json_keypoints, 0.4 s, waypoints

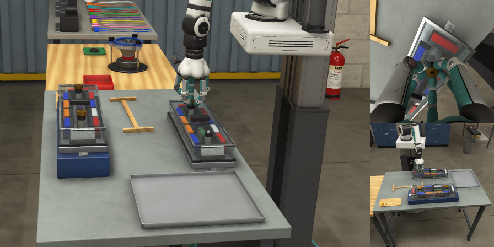R 324 164 944, 0 0 -100, -95 32 0, 22, tips 0 -19 146, 17 -6 146, 11 14 146, -11 16 145, -18 -5 146. Base. Camera 567 2098 1583, -11 -93 -35, -99 10 5
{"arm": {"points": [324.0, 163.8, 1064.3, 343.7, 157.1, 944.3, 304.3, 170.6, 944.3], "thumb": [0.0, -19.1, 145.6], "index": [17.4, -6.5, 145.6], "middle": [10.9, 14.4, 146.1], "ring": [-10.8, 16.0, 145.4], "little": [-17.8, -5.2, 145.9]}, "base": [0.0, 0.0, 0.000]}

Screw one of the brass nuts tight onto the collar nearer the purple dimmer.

{"arm": {"points": [324.3, 164.1, 1065.4, 329.1, 151.6, 945.4, 319.1, 176.3, 945.4], "thumb": [0.0, -9.4, 140.3], "index": [3.5, -0.6, 137.2], "middle": [1.6, 2.2, 137.1], "ring": [-2.6, 3.0, 137.0], "little": [-2.6, -1.6, 136.9]}, "base": [-0.2, -0.1, 0.000]}
